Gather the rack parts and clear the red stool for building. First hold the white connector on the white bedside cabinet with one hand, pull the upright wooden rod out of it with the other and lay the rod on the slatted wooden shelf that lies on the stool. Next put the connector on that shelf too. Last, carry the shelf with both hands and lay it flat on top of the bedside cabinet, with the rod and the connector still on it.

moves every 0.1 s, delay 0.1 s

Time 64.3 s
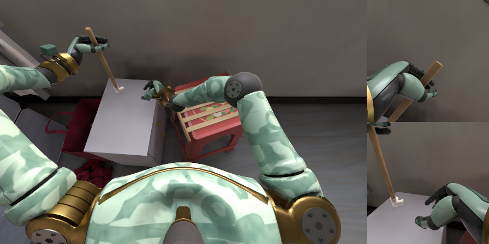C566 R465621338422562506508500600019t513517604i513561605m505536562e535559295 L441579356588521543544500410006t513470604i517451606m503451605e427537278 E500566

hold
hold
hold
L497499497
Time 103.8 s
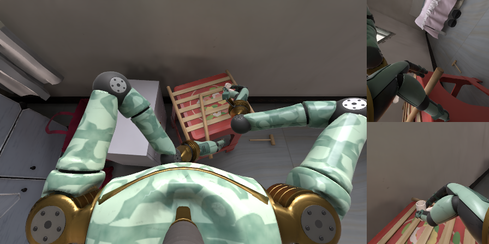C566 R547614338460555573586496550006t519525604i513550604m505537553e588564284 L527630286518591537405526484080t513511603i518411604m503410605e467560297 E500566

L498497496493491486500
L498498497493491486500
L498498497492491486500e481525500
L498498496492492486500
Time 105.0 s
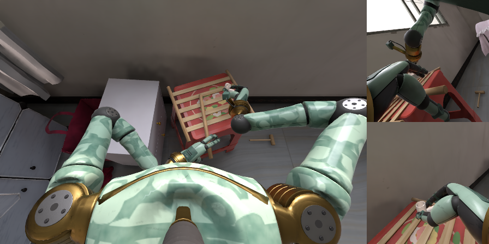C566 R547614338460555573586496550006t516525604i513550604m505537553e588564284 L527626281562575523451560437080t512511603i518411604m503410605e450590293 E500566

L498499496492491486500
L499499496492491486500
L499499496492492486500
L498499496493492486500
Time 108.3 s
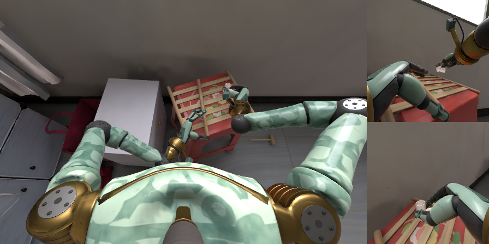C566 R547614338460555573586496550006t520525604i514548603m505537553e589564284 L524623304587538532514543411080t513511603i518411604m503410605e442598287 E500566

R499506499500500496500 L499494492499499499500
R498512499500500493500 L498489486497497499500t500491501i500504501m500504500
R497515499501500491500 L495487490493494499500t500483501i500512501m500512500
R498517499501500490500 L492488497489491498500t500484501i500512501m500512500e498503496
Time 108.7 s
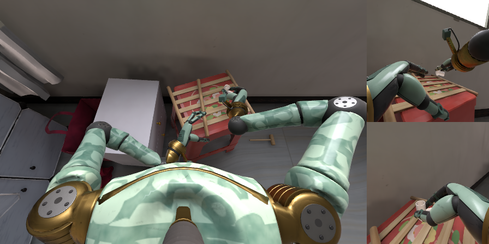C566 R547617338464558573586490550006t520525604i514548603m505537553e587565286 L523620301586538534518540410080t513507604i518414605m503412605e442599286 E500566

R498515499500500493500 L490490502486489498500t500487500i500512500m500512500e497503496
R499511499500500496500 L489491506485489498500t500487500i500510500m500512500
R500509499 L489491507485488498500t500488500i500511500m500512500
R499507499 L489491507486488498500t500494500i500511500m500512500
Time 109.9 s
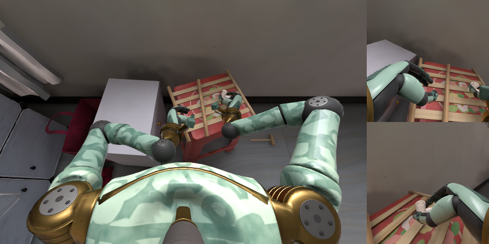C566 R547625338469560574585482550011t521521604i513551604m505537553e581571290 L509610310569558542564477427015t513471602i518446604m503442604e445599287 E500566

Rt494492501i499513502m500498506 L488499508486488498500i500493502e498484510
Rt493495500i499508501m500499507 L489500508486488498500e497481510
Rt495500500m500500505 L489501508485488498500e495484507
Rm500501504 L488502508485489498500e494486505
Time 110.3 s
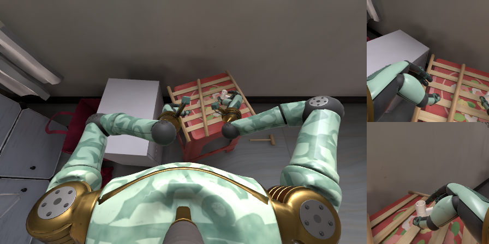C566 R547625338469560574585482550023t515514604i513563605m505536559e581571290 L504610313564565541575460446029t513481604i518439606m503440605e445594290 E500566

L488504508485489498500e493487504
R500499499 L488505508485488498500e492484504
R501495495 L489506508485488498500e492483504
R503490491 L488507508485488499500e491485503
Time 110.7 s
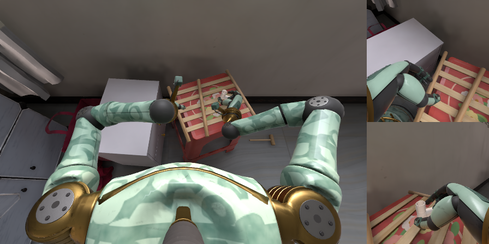C566 R547625338469560574585482550022t513515604i512563605m505537562e581571290 L499613317560572535580448471029t513481604i518439606m503440605e442588292 E500566

R504483488 L488507508485489498500e492485502
R505477486 L488507508485489498500e493484502
R505476486 L488508508485488498500e495484502
R504479488 L488508508486488498500e496488501
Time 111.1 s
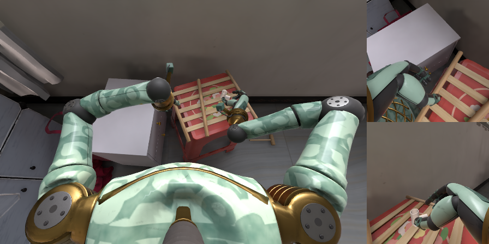C566 R549616332469560574585482550022t513515604i512563605m505537562e585566287 L494616321556578528581442498029t513481604i518439606m503440605e439580293 E500566

R502488493 L490509508486489498500e498490501
L493512508487490498500
L498515508491492499500
L503515506494496500500
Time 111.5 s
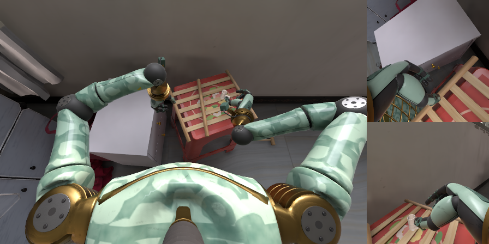C566 R550612330469560574585482550022t513515604i512563605m505537562e588563284 L490621324555581521578442523029t513481604i518439606m503440605e438576294 E500566

L503509503498498500500
R500499499 L501503500
hold
hold
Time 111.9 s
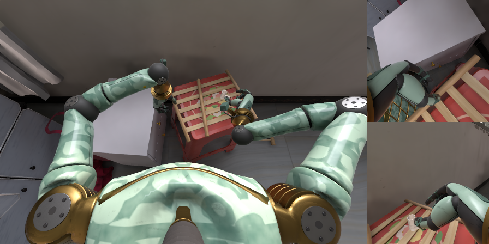C566 R550612330469560574585482550022t513515604i512563605m505537562e588563284 L491624326554582519577443528029t513481604i518439606m503440605e441578294 E500566

Ri500501500
Rt499497501i501504501m500500504
Rt499490501i502513502m499502518
Rt499481500i504520500m498519536
Rt500478498i504520498m498546538
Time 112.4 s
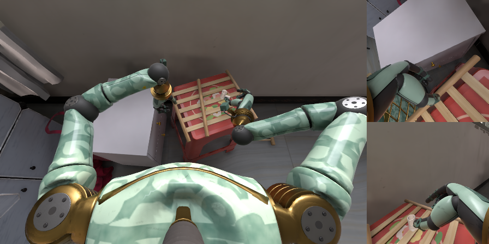C566 R550612330469560574585482550032t512509605i514571607m505536573e588563284 L491624326554582520577443527029t513481604i518439606m503440605e440578294 E500566

Ri504514498m499546526
hold
Rm500518500
hold
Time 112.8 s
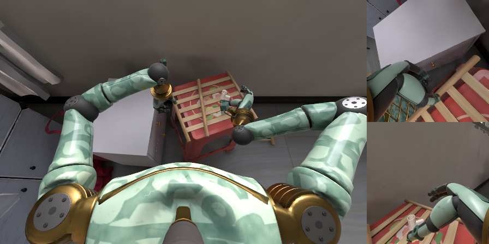C566 R550612330469560574585482550081t513491603i518589604m503583606e588563284 L491624326554582520577443527029t513481604i518439606m503440605e440578294 E500566

Rt500499500
hold
hold
hold
R503501501497500501500t500504501i500493501m500495500
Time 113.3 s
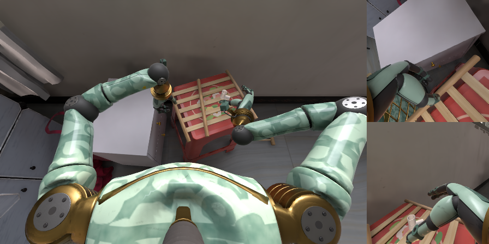C566 R550612330469560574585482550081t513489603i518589604m503590605e588563284 L491624326554582520577443527029t513481604i518439606m503440605e440578294 E500566

R506501503493500502500t500512501i500486501m500488500
R510502506488500503500t500511501i500486500m500488500 L500500499
R513502507484499505500t500513500i500489500m500488500
R514502508483499506500t500512500i500488500m500488500
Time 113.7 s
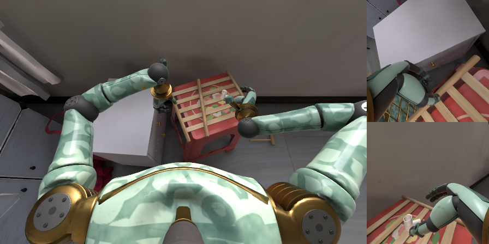C566 R553614332467569565585492552064t513500605i518575605m503579605e592560281 L491624325554582520577443527029t513481604i518439606m503440605e440578294 E500566

R514503508483499505500t500512500i500487500m500488500
R515503508482498505500t500513500m500488500
R515503508482498505500t500506500m500495500
R514502508483499505500t500503500m500495500e500495498
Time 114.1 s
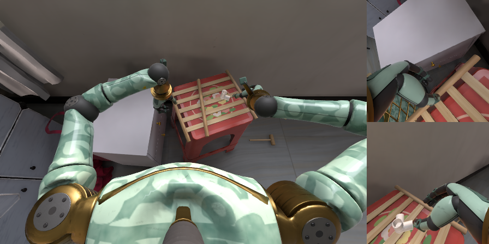C566 R560615335459580543584514553037t513514605i518562605m503565605e597555273 L491624326554582520577443527029t513481604i518439606m503440605e440578294 E500566

R514503508483499505500t500503500m500497500
R515504508482499505500t500504500i500497500m500498500
R515504508482499505500t501517496i499488497m500494498
R514503508483499505500t500505499i500497500m500498500
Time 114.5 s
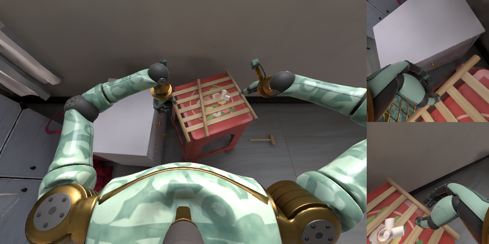C566 R566617339452585520581534548030t513518605i518559605m503561605e596553273 L491624325554582520577443527029t513481604i518439606m503440605e440578294 E500566

R514504508483499505500t500498500i500503500m500500501
R514505508482499505500i500507502m500502501
R514505508482499505500
R512506508483499505500
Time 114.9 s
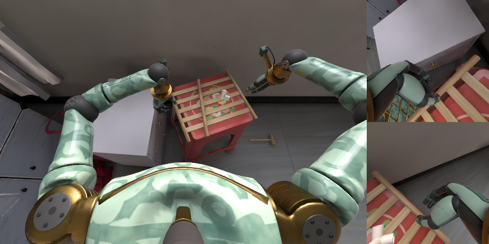C566 R572619342445583497577552537028t513520604i518560605m503560605e591554280 L491624325554582520577443527029t513481604i518439606m503440605e440578294 E500566

R508508506485499505500
R501511502490499504500
R496513498494499502500
R496508497
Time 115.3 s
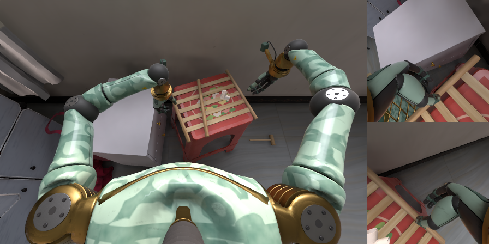C566 R574624343439577479572564527030t513518604i517560606m503560605e581563290 L491624325554582520577443527029t513481604i518439606m503440605e440578294 E500566

hold
hold
hold
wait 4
R496504496 L503505500
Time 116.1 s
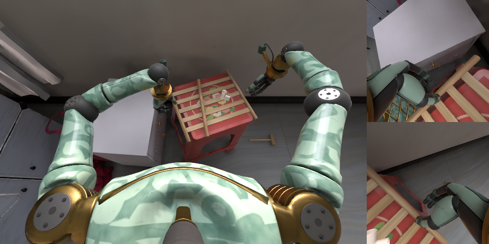C566 R574625343439576478572564526030t513518604i517560606m503560605e579564291 L491624325554582520577443527029t513481604i518439606m503440605e440578294 E500566

R492508495 L506510501
R491509495 L507510501
R492509495 L506509501
R492508496 L505509501
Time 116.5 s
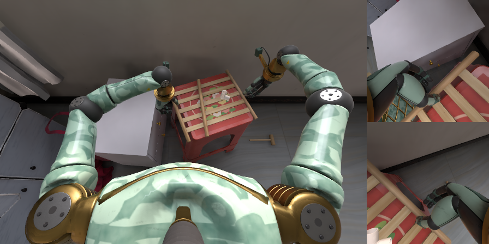C566 R571628342439577478572564526030t513518604i517560606m503560605e580565290 L493628326554582519577443528029t513481604i518439606m503440605e443580294 E500566

R493507496 L505508501
hold
L500501499
R499499498
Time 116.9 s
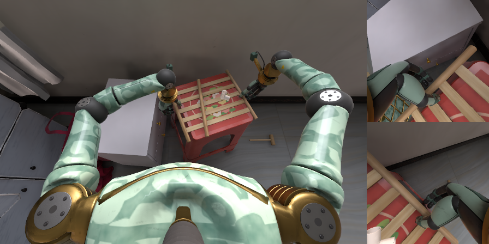C566 R569631341439576478572564526030t513518604i517560606m503560605e580565290 L495631327554582519577443527029t513481604i518439606m503440605e445581295 E500566

hold
L500500499
Rt500504500i500494499m500496500 Lt500495500i500506499m500503500
Rm500495500 Lm500504500
Rt500504500i500494500m500495500 Lt500495500i500506500m500504500
Rt500504500i500496500m500495500 Lt500496500i500504500m500504500
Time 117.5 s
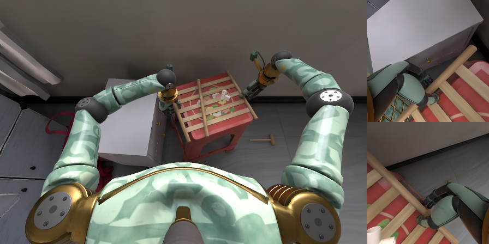C566 R569631341439576478572564526024t513521604i517556605m503558605e580565290 L495631327554582520577443527023t513479604i518444605m503442605e445581295 E500566

Ri500496500m500495500 Lt500496500i500504500m500504500
Rt500503500i500495500m500495500 Li500505500m500504500
Rt500503500i500496500m500495500 Lt500496500i500505500m500504500
Rt500504500i500499500m500495500 Lt499496500i500499500m500504500
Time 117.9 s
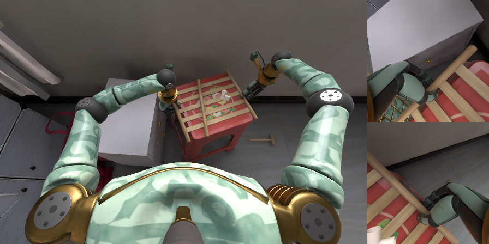C566 R569631341439576478572564526014t513525604i517551605m503552605e580565290 L495631327554582520577443527014t513474604i518448606m503447605e445581295 E500566

Ri500501500m500500499 Lt499500500m500505500
Rt500502499i500497499m500498499 Lt500497499i500505499m500501500
Rt500507498i500493498m500497498 Lt501492497i500509498m500502498
Rt501511497i500489497m500494498 Lt501486496i499511497m500503498
Rt501512497 Lt501486496m500504498
Rt501512496m501494498 Lt501487496i499510497
Lm500505498
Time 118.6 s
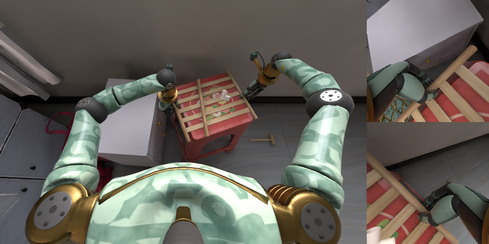C566 R569631341439576478572564526010t513527604i518549606m504550605e580565290 L495631326554582520577443527010t513472604i518449606m503448605e445581295 E500566

Li500511496
Ri499490496
hold
R499496499 L500497499
R499493499 L500493499
R499489498 L499489499
R499487498 L499487499
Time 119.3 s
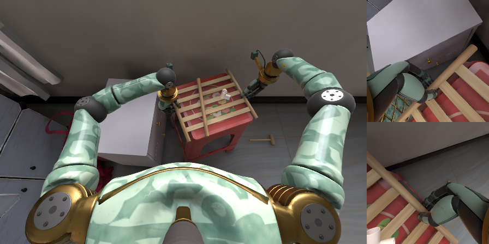C566 R569629341439576478572564526010t513526604i518549605m504550605e580564290 L495629326554582520577443528010t513472604i518450606m503449605e445580295 E500566

R499486498 L500486499
R499487498 L500487499
R499491498
L499498500
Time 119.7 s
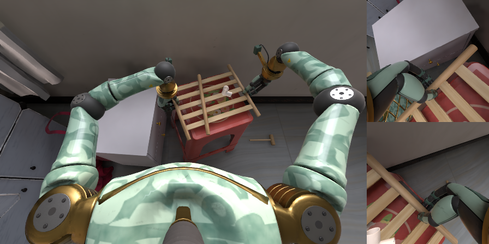C566 R569624341439577479572564526010t513526604i518549605m504549605e581561289 L495623326554582520577443527010t513472604i518450606m503449605e444577295 E500566

hold
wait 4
Rt502513496i499492497
hold
hold
